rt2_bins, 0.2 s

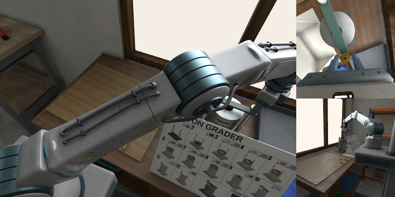R 541 -508 245, 1 0 -100, 92 -38 0, 43. Base. Camera 59 -265 753, 59 21 -78, 35 -94 2

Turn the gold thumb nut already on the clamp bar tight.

0 128 128 128 129 128 212 155 128 128 128
